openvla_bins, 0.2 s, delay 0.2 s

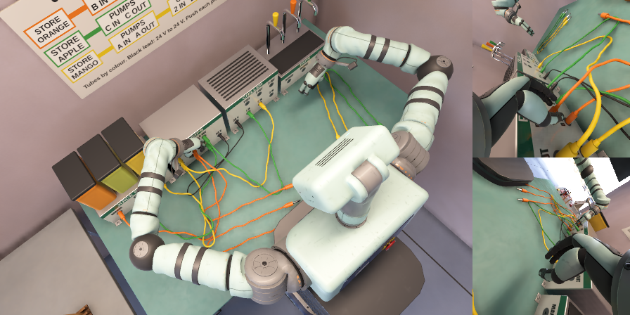R 261 -241 1115, 2 31 95, -77 61 -19, 20, tips 12 23 104, 18 55 105, 4 55 105. L -140 -19 1102, 3 29 96, -77 62 -16, 24, tips 11 -20 105, 18 -57 105, 3 -57 105. Base. Camera 1104, -10 -39 -92

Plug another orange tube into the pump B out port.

128 128 128 128 128 128 63 128 128 128 128 128 128 128 128 128 130 129 127 128 128 128 69 128 128 128 128 128 128 128 128 128 128 128 128
